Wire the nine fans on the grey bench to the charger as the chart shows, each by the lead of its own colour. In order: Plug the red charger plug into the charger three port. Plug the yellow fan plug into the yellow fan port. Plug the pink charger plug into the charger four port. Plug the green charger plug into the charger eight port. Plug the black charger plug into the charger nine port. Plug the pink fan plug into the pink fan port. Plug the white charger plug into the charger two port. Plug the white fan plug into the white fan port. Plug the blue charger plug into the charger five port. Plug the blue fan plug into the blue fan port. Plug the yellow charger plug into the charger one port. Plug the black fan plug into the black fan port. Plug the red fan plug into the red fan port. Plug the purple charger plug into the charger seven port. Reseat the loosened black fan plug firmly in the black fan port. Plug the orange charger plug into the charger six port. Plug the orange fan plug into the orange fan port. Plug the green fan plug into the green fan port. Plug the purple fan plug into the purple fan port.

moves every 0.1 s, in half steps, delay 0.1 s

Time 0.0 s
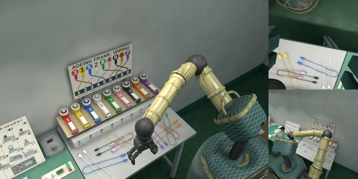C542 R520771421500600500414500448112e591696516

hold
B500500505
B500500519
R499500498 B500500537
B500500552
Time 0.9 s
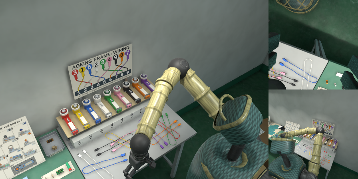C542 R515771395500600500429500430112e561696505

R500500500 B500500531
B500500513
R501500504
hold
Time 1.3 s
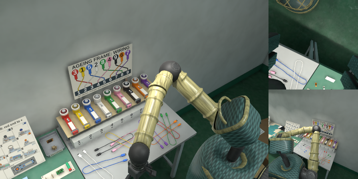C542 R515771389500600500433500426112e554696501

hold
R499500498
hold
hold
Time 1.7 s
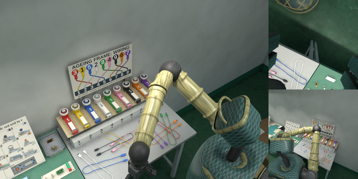C542 R515772389500600500433500426112e555696501

hold
hold
R502504514
R505510534
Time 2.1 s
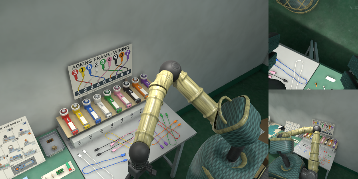C542 R515772390500600500433500426112e555696501

R510518559
R516524581
R519528598
R519534611
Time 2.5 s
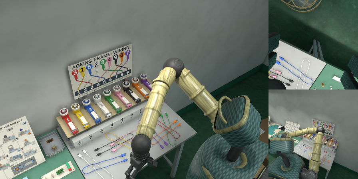C542 R518777407500600500433500426112e564700517

R520536617
R521536621502502499500
R521534619
R521536619
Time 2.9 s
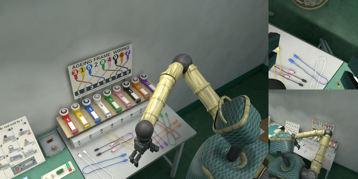C542 R522785434500600500432500426112e581708537

R521536619
R521536619
R519536619e592546562
R519536619502502499500
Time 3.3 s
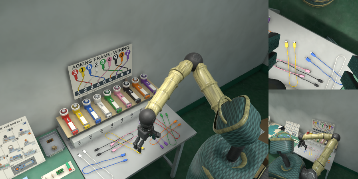C542 R526792457500600500432500426112e596715549

R518536617
R519536619
R521536619
R521536619500502500500e591542529
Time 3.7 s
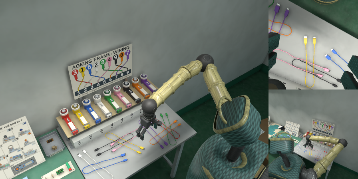C542 R530801484500600500432500427112e618725560

R519534619e586544524
R519534619e580538517
R519536619e574532513
R519536619e567532508
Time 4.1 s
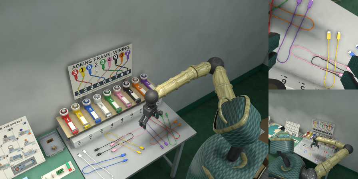C542 R535809510500600499431499427112e638734566

R519534619
R519536619504502499500
R516540616
R514546610
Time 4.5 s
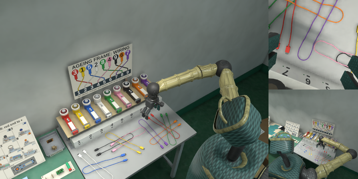C542 R539817537501600499431500428112e652741567

R514562594e526538503
R510576572
R506582542
R501576518
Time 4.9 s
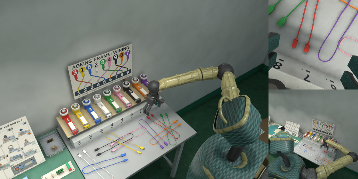C542 R542832556501600499431500428112e658748568

R497558505
R496534501
R498516501501500502500
hold
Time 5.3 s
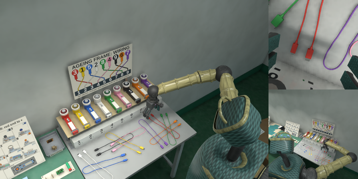C542 R542844557501600500431500428112e657752568

R499498498
hold
hold
hold
hold
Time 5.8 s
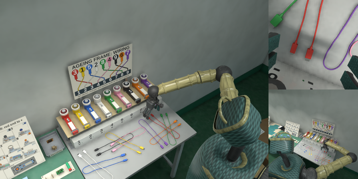C542 R542844557500600500431500428112e657753568

R499498498
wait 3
R496512501500500500460
R495526505500500500460
R494540508500502500460
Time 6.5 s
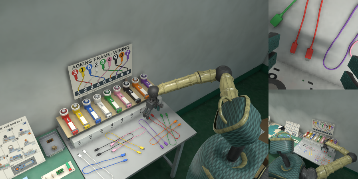C542 R542846557500600500431500428102e656754569

R493548510500502500460
R494546508502500499460
R497538503502500499472
R500528500e498520501
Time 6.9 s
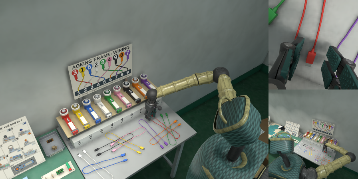C542 R541856560501600500430500428028e652757569

R500518500
hold
hold
R499500498500500500471
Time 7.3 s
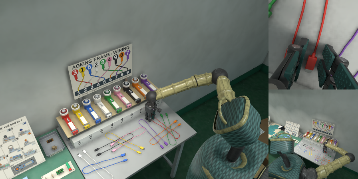C542 R541859560500600500430501429029e652759569

hold
hold
hold
hold
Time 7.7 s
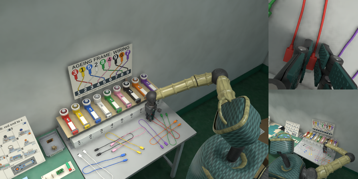C542 R541859560500600500430500429015e652759569

hold
R499484498
R501464498
R503438497
R505420496
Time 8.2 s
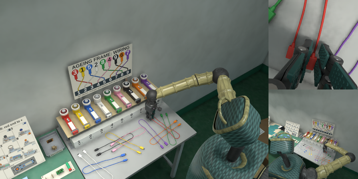C542 R541852559500600500430500429015e655756569

R509400493
R514386490500502500500e534460495
R519380486e538462494
R521378486498504499500e535460492
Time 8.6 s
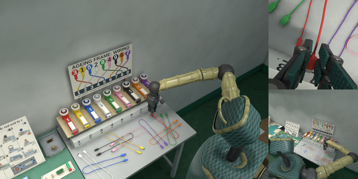C542 R544828558499600501429500429015e662747568

R521378486e531462491
R521378486499502498500
R522378483499504498500
R522378483
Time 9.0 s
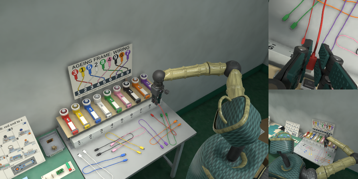C542 R549804555500600500428500431015e668740566

R523376485500504500500
R523378485
R522378483499502498500e514466490
R522376483499504498500
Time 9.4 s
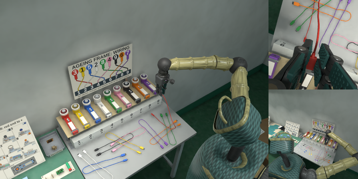C542 R554777552499600500426500432015e673731563

R521378486
R521376486499504498500
R523376485
R522378483499504498500
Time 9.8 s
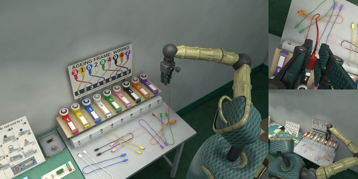C542 R560750549500600500425500434015e676722560

R520378484e496460487
R520378484500502500500e492460486
R523376485500504500500e493456483
R523378485
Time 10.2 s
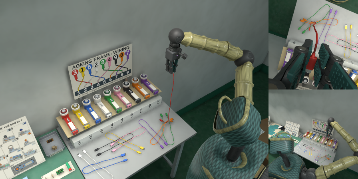C542 R565724546500600500423500436015e676713557

R519390486499502498500e494446477
R517402487499502498500e504430463
R517406487500504500500e515416450
R519404486e520408438
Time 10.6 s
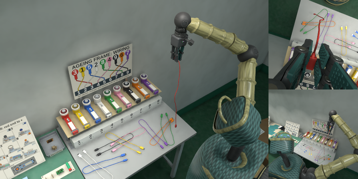C542 R570697543500600499422500438015e676695548

R519402486502502499500e518406431
R519398486502502499500e518404422
R519398486e515402413
R520402488502502499500e512408407
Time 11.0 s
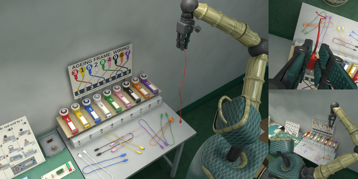C542 R574675540500600499421500439015e680674531

R518414489e506420411
R510438491e501440429
R505458495e498458449
R504478499e501478473
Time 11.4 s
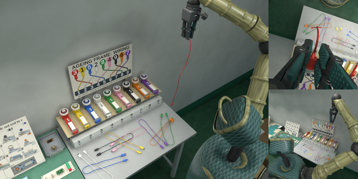C542 R577660538500600500420500439015e680660515

Re502494491
hold
hold
hold
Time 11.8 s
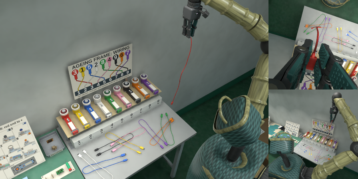C542 R578659538500600500420500439015e680659514

hold
hold
hold
hold
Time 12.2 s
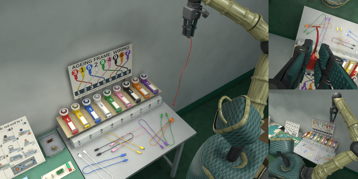C542 R578659538500600500420500439015e680659514

hold
hold
hold
hold
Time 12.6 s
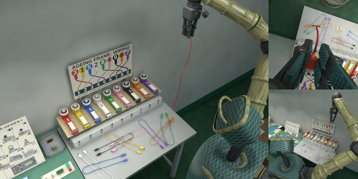C542 R578659538500600500420500439015e680659514

hold
hold
hold
hold
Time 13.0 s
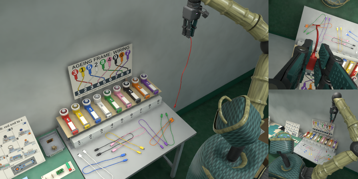C542 R578659538500600500420500439015e680659514

hold
hold
hold
hold
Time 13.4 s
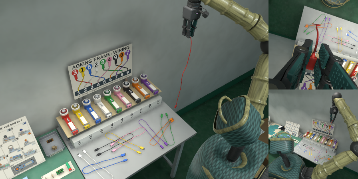C542 R578659538500600500420500439015e680659514

hold
hold
hold
hold
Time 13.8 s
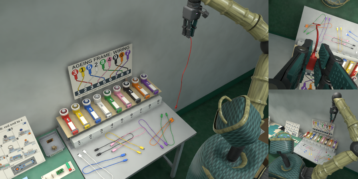C542 R578659538500600500420500439015e680659514

hold
hold
hold
hold
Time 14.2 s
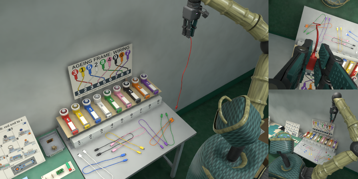C542 R578659538500600500420500439015e680659514

hold
hold
hold
hold
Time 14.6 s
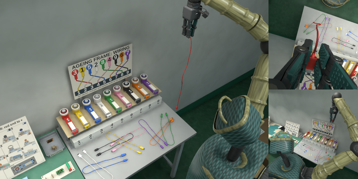C542 R578659538500600500420500439015e680659514

hold
hold
hold
hold
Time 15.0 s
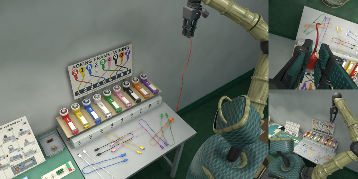C542 R578659538500600500420500439015e680659514

hold
hold
hold
hold
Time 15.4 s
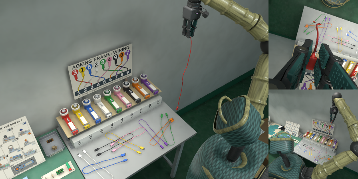C542 R578659538500600500420500439015e680659514

hold
hold
hold
hold
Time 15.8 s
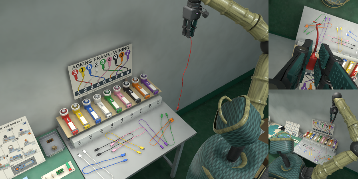C542 R578659538500600500420500439015e680659514

hold
hold
hold
R501516502
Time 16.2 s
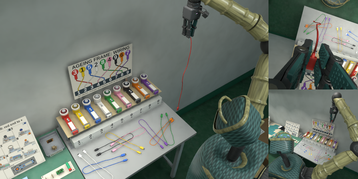C542 R578659538500600500420500439015e680659514

R501536504
R502558508
R505578511
R506600513e535560552
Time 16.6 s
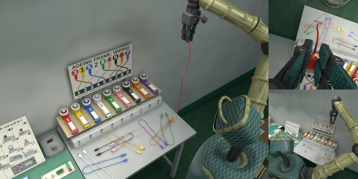C542 R578672540501600500420501440015e685664519

R504614513e535568559
R497622513e531558545
R494622508e527550536
R484620500e517542531
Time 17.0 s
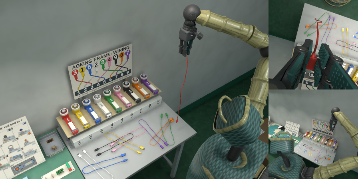C542 R579696543501600500420501440015e690675527

R475616499501502502500
R457614495
R440604488
R423592478
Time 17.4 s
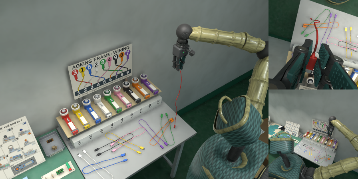C542 R570724542500600500420500440015e688683535

R411578471
R399566466
R393556466e399470501
R391550466e391472497
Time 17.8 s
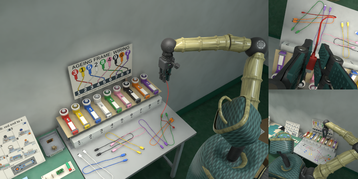C542 R551739536501600500420501440015e674679537

R390548464e389480498
R390552462e387488496
R390556464e386494494
R395562465e388502494
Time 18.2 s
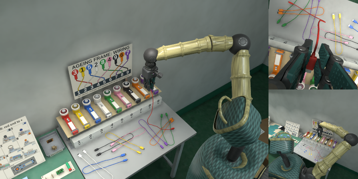C542 R525752527501600500420501440015e643674536

R400568468e391510495
R407576470e395518496
R413584470e399524495
R419592471e403530496
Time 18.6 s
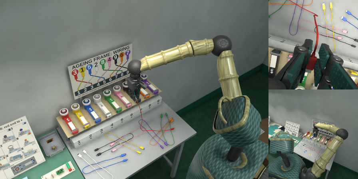C542 R507767521501600500420501440015e624677535

R424596473501502502500e405536495
R427598475e409542494
R429600476e409546492
R429600476e410548490
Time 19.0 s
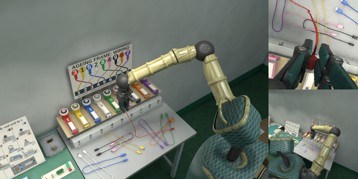C542 R489792515501600500419501441015e598687534

R428602474e411554487
R432602473e415558484
R439604474e420560483
R448608471501500504500e426560481
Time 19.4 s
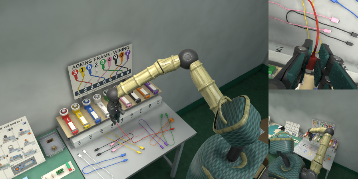C542 R475815509501600500419501441015e578701530

R456610469e431562482
R466610468e437562482
R474610474e444564485
R475596492e456562490
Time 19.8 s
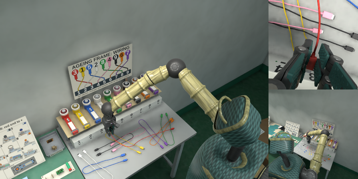C542 R467840502500600500419500441015e564715527

R472572512
R476546519
R483526519
R491508511
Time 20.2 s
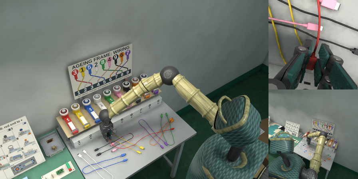C542 R462852506499600500419499441015e559725526

R497500503
R500498500
hold
hold
